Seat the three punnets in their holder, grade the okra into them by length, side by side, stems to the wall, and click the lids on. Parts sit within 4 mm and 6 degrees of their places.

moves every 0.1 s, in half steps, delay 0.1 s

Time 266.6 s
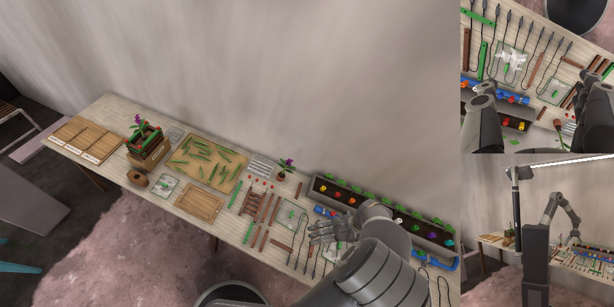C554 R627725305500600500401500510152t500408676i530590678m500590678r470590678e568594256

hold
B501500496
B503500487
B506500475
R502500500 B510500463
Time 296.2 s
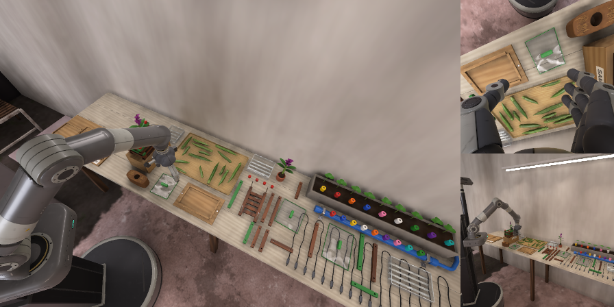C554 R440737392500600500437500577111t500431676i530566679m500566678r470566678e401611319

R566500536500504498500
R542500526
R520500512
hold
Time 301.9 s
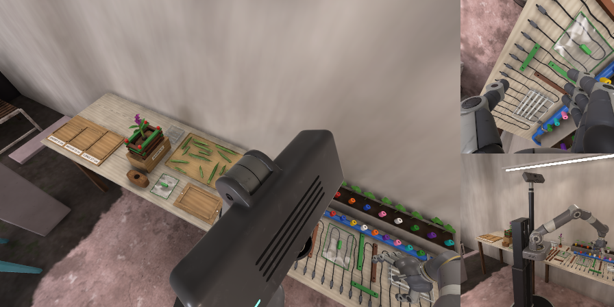C554 R687738269500600500489500599111t500431676i530566679m500566678r470566678e606621231

B543500498
B538500498
B534500498
B530500499
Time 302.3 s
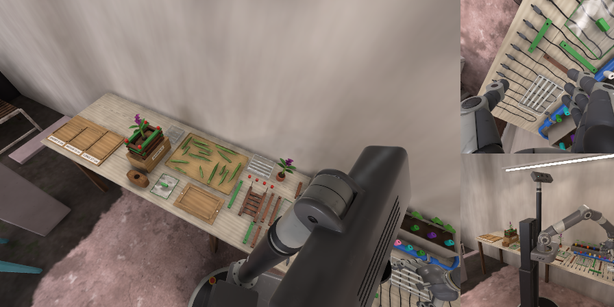C554 R705738263500600500489500599111t500431676i530566679m500566678r470566678e625621225

B525500499
B520500499
B515500500
B509500500
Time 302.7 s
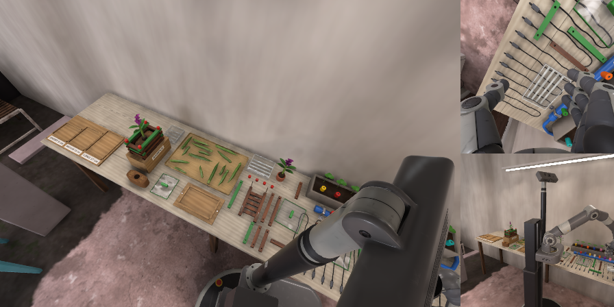C554 R716738259500600500490500599111t500431676i530566679m500566678r470566678e638621221

hold
hold
hold
hold
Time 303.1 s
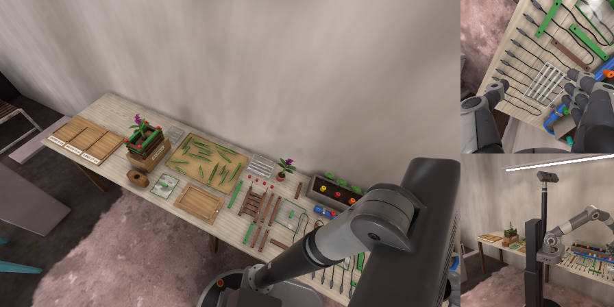C554 R717737259500600500490500599111t500431676i530566679m500566678r470566678e639621221

hold
hold
R510506506500508500500t500498500i500503500m500503500r500503500
R524518514500516500500t500489500i500512500m500511500r500511500
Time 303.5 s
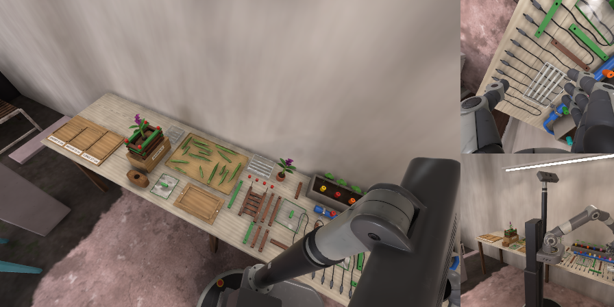C554 R717738259500600500491500600112t500431676i530566679m500566678r470566678e639621221

R538532524500526500500t500483500i500517500m500512500r500512500
R550540532500536500500m500512500r500512500
R562550538500542500500i500507499m500509499r500509499
R568558540500546500500
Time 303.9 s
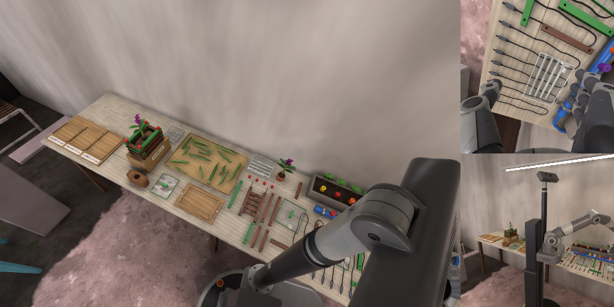C554 R727745265500600500513500599141t500416676i530583679m500580679r470580679e644631227

R558562534500540498500t500498500
R542558526500528498500m500501500r500501500
R524544514500516498500
R512532506500508498500
